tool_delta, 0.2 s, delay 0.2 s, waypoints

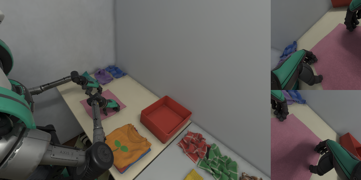R -119 686 592, 1 100 1, 67 -2 74, 52, tips 14 13 124, 21 80 126, 4 80 125, -13 81 122, -27 83 109. L -256 686 750, 1 100 1, -82 1 -58, 52, tips 15 -13 124, 21 -79 125, 4 -80 125, -13 -80 122, -27 -83 109. Base. Camera 707, 5 63 77, 100 -8 0

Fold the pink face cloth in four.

R500499502500500500501t500500500i500500500m500500500r500500500l500500500 L500500500500500500501t500500500i500500500m500501500r500500500l500501500 B500500500
